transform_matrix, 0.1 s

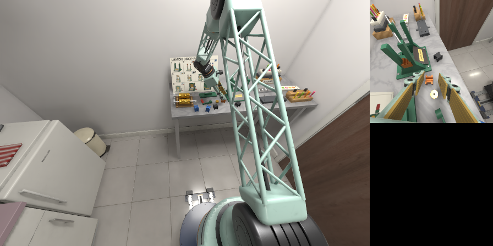R 880 -218 82, -5 -60 -80, -92 33 -19, 50. Base. Camera 57 200 741, 64 -8 -76, -12 -99 0
matrix: -0.379 -0.924 -0.054 0.880 -0.724 0.333 -0.604 -0.218 0.576 -0.190 -0.795 0.082; gripper: 0.050
base: 0.000 0.000 0.000

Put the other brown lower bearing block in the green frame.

matrix: -0.282 -0.953 -0.112 0.888 -0.661 0.278 -0.697 -0.213 0.695 -0.122 -0.709 0.075
